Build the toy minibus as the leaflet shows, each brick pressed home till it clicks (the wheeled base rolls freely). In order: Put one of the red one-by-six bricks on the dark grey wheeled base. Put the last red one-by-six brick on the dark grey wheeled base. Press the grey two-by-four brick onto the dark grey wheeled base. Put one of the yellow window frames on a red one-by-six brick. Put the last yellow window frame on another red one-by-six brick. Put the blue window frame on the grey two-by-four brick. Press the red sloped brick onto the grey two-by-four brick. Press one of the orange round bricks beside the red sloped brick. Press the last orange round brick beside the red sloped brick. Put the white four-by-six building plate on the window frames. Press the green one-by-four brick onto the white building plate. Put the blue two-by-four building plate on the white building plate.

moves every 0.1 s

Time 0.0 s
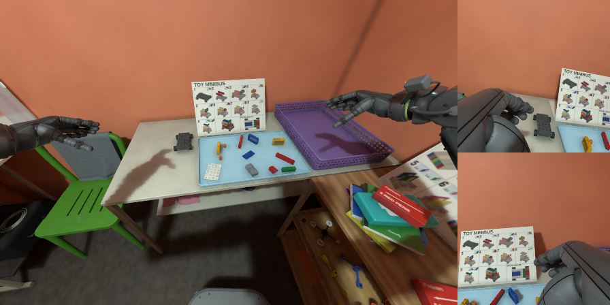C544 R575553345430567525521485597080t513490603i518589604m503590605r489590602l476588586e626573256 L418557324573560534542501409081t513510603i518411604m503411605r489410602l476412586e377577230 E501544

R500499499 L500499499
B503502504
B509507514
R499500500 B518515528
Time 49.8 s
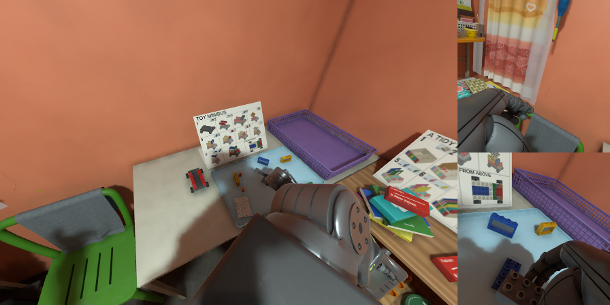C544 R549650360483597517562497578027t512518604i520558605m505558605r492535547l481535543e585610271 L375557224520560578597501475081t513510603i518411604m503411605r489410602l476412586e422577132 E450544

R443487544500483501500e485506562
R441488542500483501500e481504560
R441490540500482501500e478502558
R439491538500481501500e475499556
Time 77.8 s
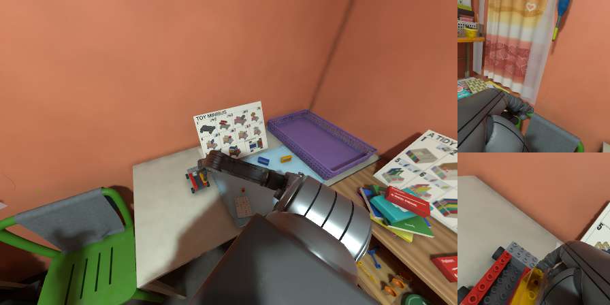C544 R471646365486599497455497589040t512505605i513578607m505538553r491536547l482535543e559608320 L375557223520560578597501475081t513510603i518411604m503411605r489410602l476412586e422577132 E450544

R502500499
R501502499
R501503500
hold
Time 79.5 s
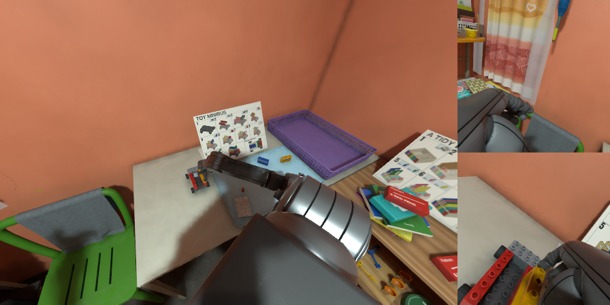C543 R470648366485599497454496589038t512506605i513577606m505538553r491536547l482535543e558608320 L375557224520559578597501475081t513510603i518411604m503411605r489410602l476412586e421577133 E450544

R501507500
R501505500
hold
R500505499
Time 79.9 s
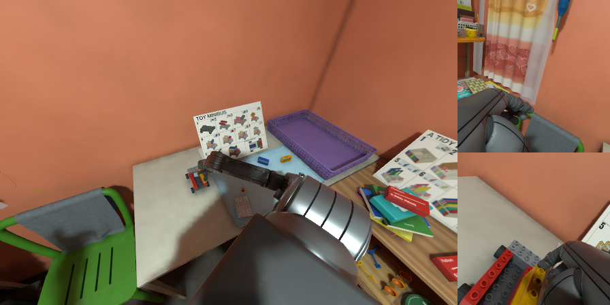C543 R470647366486599497454496589038t512506605i513577606m505538553r491536547l482535543e559608320 L375557224520559578597501475081t513510603i518411604m503411605r489410602l476412586e422577133 E450544

hold
R501505499
hold
hold
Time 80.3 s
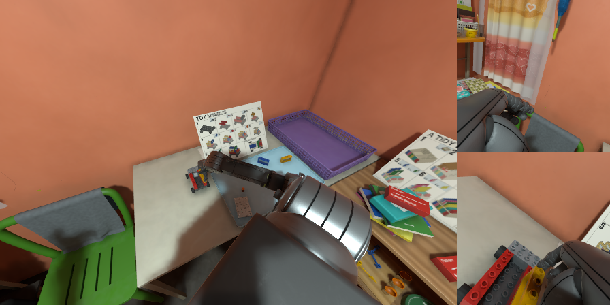C543 R471647365486599497454496589038t512506605i513577606m505538553r491536547l482535543e559608320 L375557224520559578597501475081t513510603i518411604m503411605r489410602l476412586e422577133 E450544

hold
R500502500t502521498i501480501
R500500500t501517499i500484501
Rt501515499i500486501
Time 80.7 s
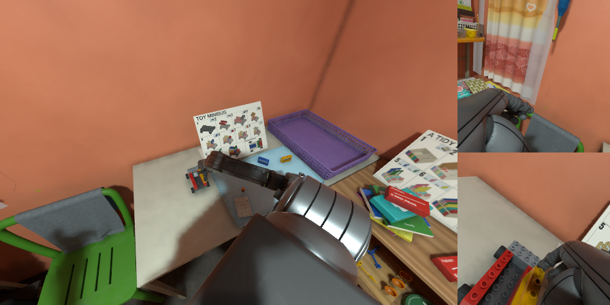C544 R471647365486599497454496589039t512506605i513577607m505538553r491536547l482535543e559608320 L375557224520559578597501475081t513510603i518411604m503411605r489410602l476412586e422577132 E450544

Rt501513500i500488501
Rt501513500i501489501
Rt500512500i501490501
Ri501491501
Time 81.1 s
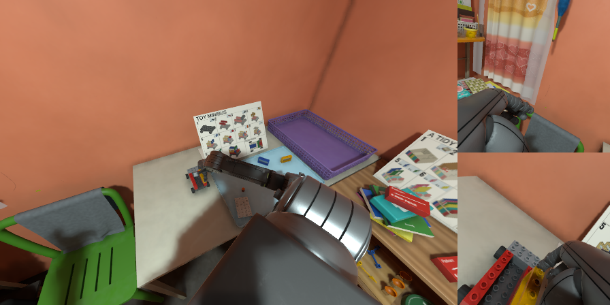C544 R471647365486599497454497589039t512505605i513577607m505538553r491536547l482535543e559608320 L375556223520560578597501475081t513510603i518411604m503411605r489410602l476412586e422577132 E450544

Rt500511500
Ri501492501
R501500499
R501498499
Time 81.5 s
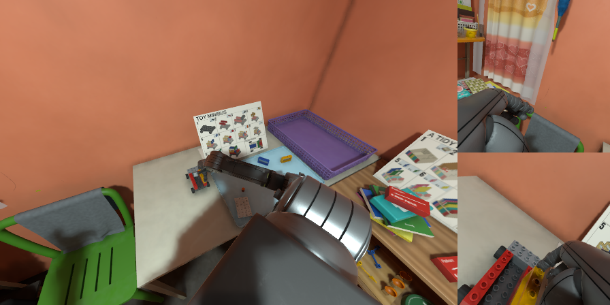C544 R471647365486599496454497589039t513506605i513578607m505538553r491536547l482535543e559608320 L375556223520560578597501475081t513510603i518411604m503411605r489410602l476412586e422577132 E450544

R501496499t499510500i500492501
hold
hold
R502499499
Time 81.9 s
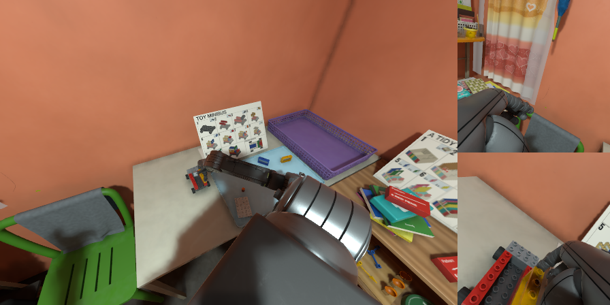C544 R471646365486599496454497589040t511506605i513578607m505538553r491536547l482535543e559608320 L375556223520560578597501475081t513510603i518411604m503411605r489410602l476412586e422577132 E450544

R502500499
R502502500t501510500
R501502500
hold
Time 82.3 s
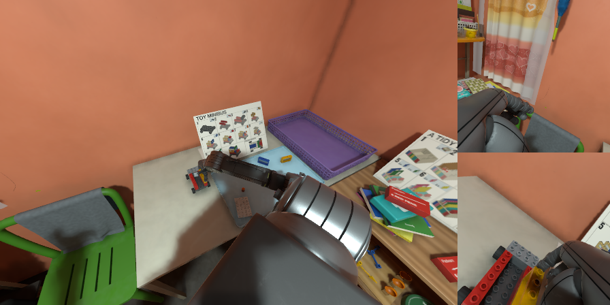C544 R471647365486599496454497589040t511506605i513578607m505538553r491536547l482535543e559608320 L375556223520560578597501475081t513510603i518411604m503411605r489410602l476412586e422577132 E450544

hold
hold
hold
R501499500
R501497500t502510500
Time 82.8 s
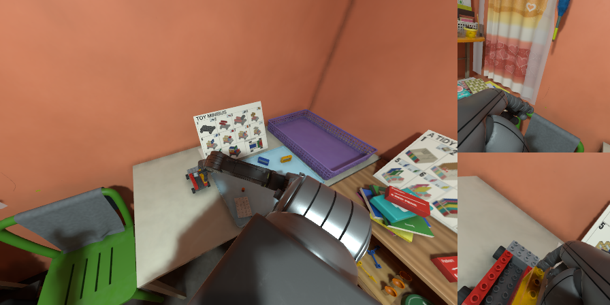C544 R471647365486599496454497589040t511506605i513578606m505538553r491536547l482535543e559608320 L375557223520560578597501475081t513510603i518411604m503411605r489410602l476412586e422577132 E450544

R501497500500500501500
R502498499500500502500
R502500499
R502501499
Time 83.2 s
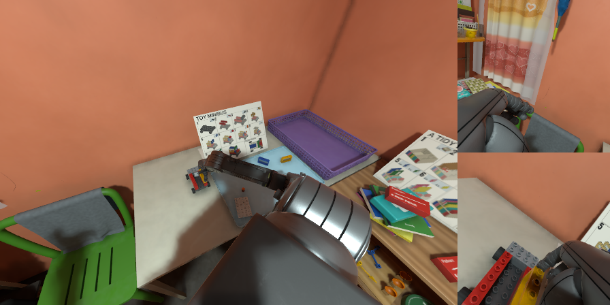C544 R471647365485599496454496589040t512506605i513578607m505538553r491536547l482535543e560608319 L375557223520560578597501475081t513510603i518411604m503411605r489410602l476412586e422577132 E450544

R501502500
R501502500
hold
hold
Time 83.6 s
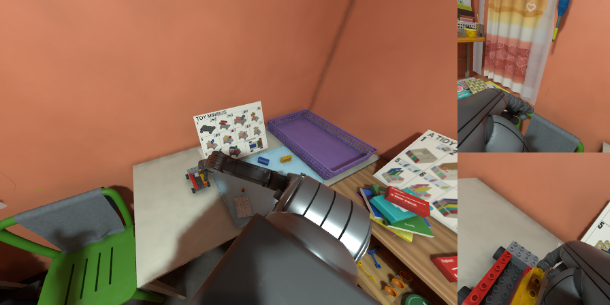C544 R471647365484599496454496589040t513506605i513578606m505538553r491536547l482535543e560608319 L375557223520560578597501475081t513510603i518411604m503411605r489410602l476412586e422577132 E450544

hold
hold
R501499500
R501498500
R501497500500499499500
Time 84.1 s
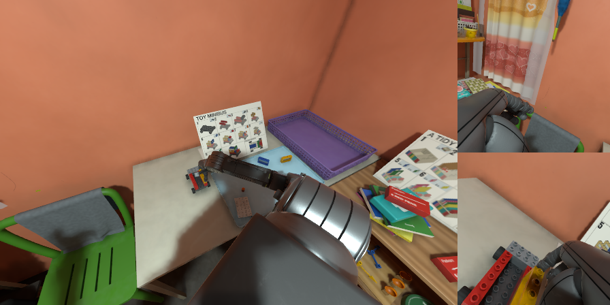C544 R471647365484599496454496589040t513506605i513578607m505538553r491536547l482535543e560608319 L375557223520560578597501475081t513510603i518411604m503411605r489410602l476412586e422577132 E450544

R501498500501498499500
R501499500501498499500
R501501500t499510499
R501502500
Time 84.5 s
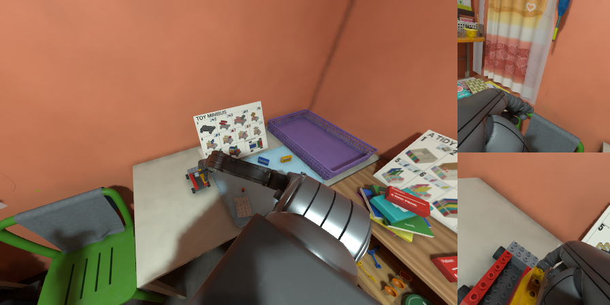C544 R471647365486599497452496588040t512506605i513578606m505538553r491536547l482535543e560607320 L375556223520560578597501475081t513510603i518411604m503411605r489410602l476412586e422577132 E450544

R501502500
hold
hold
Rt501509500
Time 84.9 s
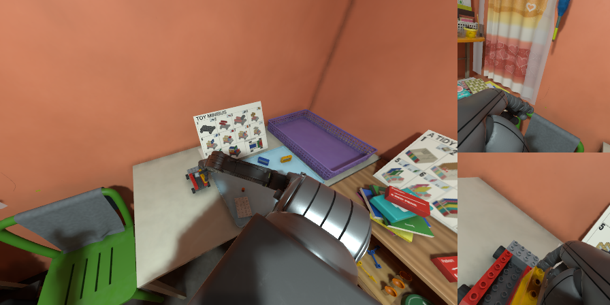C544 R471647365486599497452496588040t511506604i513578606m505538553r491536547l482535543e560608320 L375557223520560578597501475081t513510603i518411604m503411605r489410602l476412586e422577132 E450544

hold
hold
R500499500
R500497499
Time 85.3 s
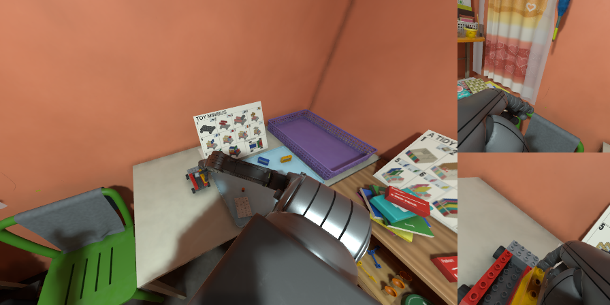C544 R471647365486599497452496588040t511505604i513578606m505538553r491536547l482535543e560608320 L375557223520560578597501475081t513510603i518411604m503411605r489410602l476412586e422577132 E450544

R500497499501501499500
R499498499502502498500
R500500499
R500501499
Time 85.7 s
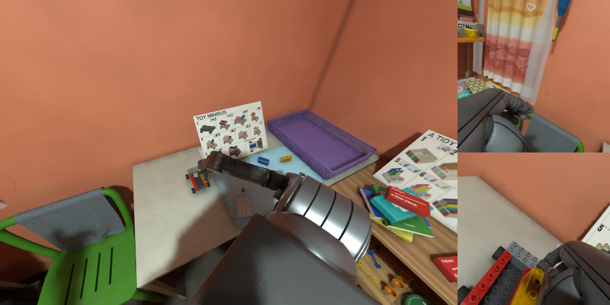C544 R471647365487599498453495588040t511505605i513578607m505538553r491536547l482535543e559608319 L375556223520560578597501475081t513510603i518411604m503411605r489410602l476412586e422577132 E450544

R501502499
R501503499
hold
hold
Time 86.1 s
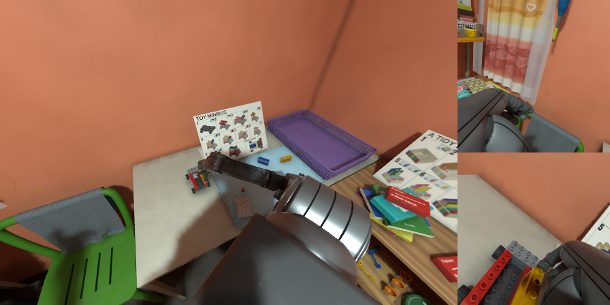C544 R471647365487599499454495589040t512505605i513578607m505538553r491536547l482535543e559608319 L375557223520560578597501475081t513510603i518411604m503411605r489410602l476412586e422577132 E450544

hold
hold
hold
R501502500t502513500i500488501
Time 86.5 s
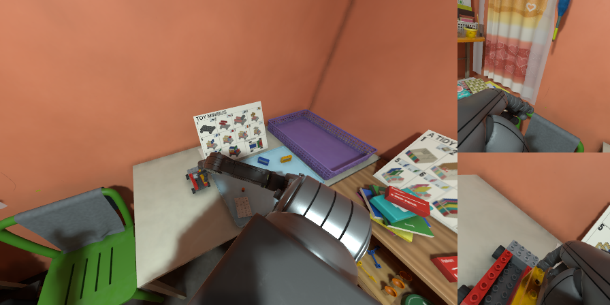C544 R471647365487599499454495589040t512505605i513578607m505538553r491536547l482535543e559608319 L375557223520560578597501475081t513510603i518411604m503411605r489410602l476412586e422577132 E450544

R501504500t503522498i501479500
R501507500t503526497i501475500
R501508500t503528496i502474498
R501510500
